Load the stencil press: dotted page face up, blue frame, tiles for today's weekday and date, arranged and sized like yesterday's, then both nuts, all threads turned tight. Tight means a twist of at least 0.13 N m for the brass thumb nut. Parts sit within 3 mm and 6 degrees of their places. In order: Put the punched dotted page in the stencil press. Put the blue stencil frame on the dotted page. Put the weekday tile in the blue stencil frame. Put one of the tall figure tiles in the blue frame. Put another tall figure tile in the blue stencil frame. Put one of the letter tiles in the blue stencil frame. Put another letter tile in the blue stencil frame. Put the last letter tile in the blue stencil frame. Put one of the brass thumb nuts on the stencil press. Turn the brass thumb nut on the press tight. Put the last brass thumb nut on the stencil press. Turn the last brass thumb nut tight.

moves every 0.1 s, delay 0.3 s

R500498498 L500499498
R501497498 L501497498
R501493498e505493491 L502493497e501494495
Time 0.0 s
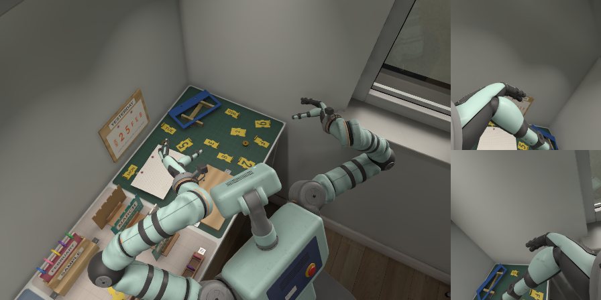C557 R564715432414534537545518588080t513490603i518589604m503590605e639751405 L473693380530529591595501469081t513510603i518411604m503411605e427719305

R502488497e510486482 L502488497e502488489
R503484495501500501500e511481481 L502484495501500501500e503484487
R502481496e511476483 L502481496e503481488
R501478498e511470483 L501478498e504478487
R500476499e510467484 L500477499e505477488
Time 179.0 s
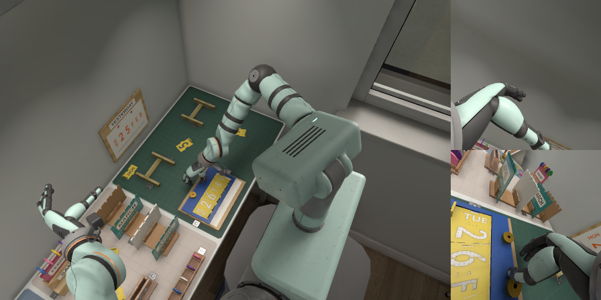C557 R473790406500600500404500472025t522521604i520559605m506559605e533690442 L425652326502528596600501497081t513510603i518411604m503411605e461668217

R516499499t496491502e507499503
R514499493t499490502
R510499488t503491502
R503500486t505495501
R496499487t506498501
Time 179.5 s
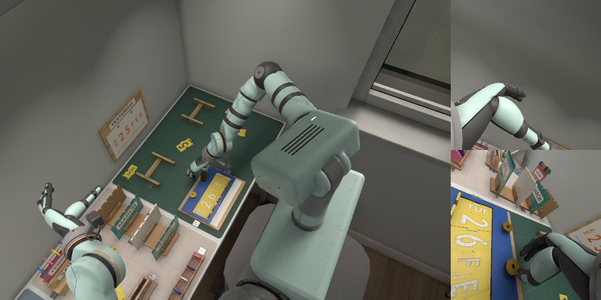C557 R477790410500600500404500472021t507525603i520559605m506559605e537689444 L425652327502528596600501497081t513510603i518411604m503411605e461668217

R491499490t507502500
R488499495t506505500
R487499501t503508499
R487498508t500510499
R491498513t497513498
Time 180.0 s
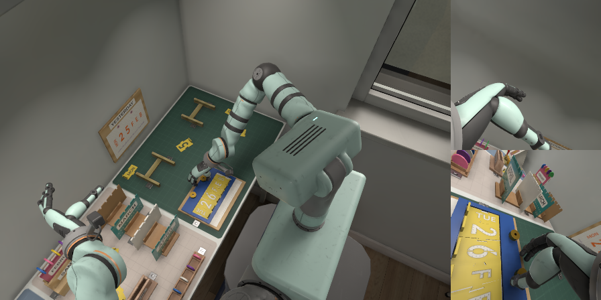C557 R477790404500600500404500472035t512511605i520559605m506559605e535690443 L425652327502528596600501497081t513510603i518411604m503411605e461668217

R496498517t495515498
R502499519t489517498
R507499518t486517498
R511499514t479515498
R513499510t476511499
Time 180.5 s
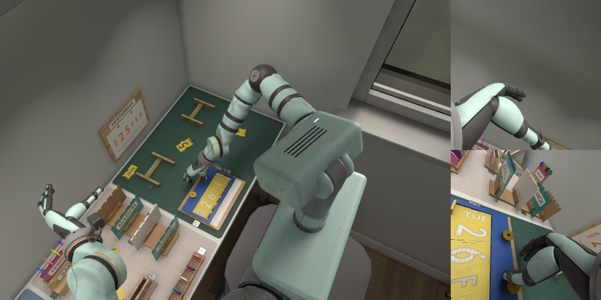C557 R473790407501600499404500472035t528511604i520559605m506559605e533690442 L425652326502528596600501497081t513510603i518411604m503411605e461668217

R512499505t474506499
R509499502t475501500
R506499503t484498502i500496500m500495500
Rt489496503
Ri500496500m500495500
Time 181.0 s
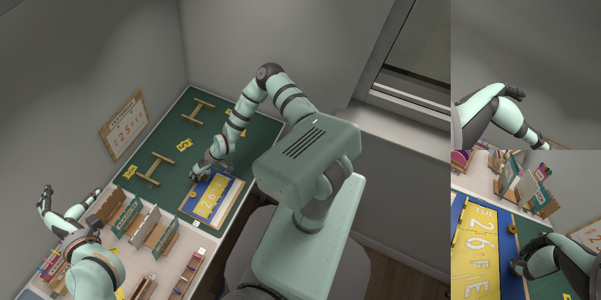C557 R479790408500600500404500472015t526531602i520559605m506559605e539691445 L425652326502528596600501497081t513510603i518411604m503411605e460668217

Rt491497502i500496500m500495500
Rt490498502i500496500m499500500
Rt490499502i500496501
Rt490500501i500496500
R501500506t490502501i500495500
